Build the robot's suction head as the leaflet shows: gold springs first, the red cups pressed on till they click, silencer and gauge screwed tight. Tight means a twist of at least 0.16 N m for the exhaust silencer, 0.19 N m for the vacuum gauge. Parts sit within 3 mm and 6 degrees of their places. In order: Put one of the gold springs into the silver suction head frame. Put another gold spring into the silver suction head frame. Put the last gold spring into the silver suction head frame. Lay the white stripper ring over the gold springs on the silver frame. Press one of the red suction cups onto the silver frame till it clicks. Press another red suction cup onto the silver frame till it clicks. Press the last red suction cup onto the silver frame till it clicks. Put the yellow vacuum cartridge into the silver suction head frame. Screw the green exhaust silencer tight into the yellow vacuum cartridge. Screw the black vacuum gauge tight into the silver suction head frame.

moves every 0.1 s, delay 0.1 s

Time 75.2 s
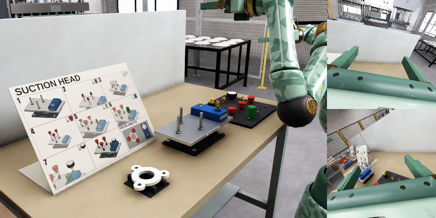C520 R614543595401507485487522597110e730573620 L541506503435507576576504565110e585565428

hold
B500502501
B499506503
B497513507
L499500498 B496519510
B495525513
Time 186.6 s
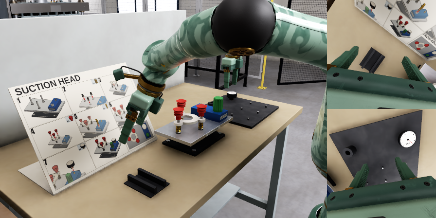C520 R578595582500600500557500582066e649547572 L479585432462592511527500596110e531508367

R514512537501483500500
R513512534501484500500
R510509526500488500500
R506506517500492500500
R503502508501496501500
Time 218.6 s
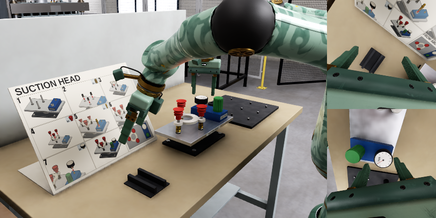C520 R539580519499600500403499524060e607508545 L478585432462592511527500596110e531508367

R540476515500488499500
R544480517500487499500
R544485518500487499500
R541488516499488499500
R532491512499491499500
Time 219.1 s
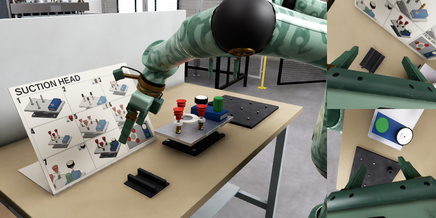C520 R558570527499600501400499503080e622501557 L479585432462592511527500596110e531508367

R522494508500493499500
R511497504
hold
hold
hold
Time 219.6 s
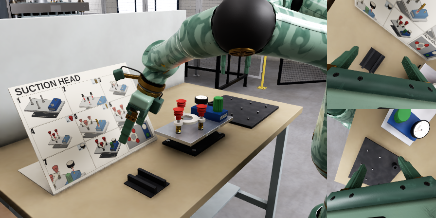C520 R568567531500600500400500493080e632500563 L479585432462592511527500596110e531508367

hold
hold
hold
hold
hold
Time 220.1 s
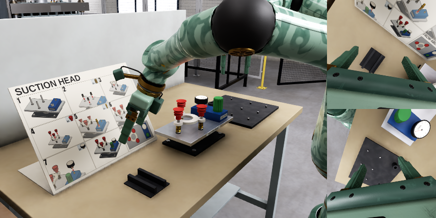C520 R568567531500600500400500493080e631500563 L479585432462592511527500596110e531508367

hold
hold
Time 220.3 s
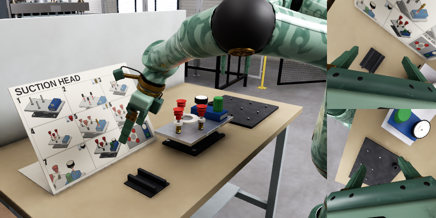C520 R568567531500600500400500493080e631500563 L479585432462592511527500596110e531508367

hold
hold
hold
hold
hold
R501500500
done
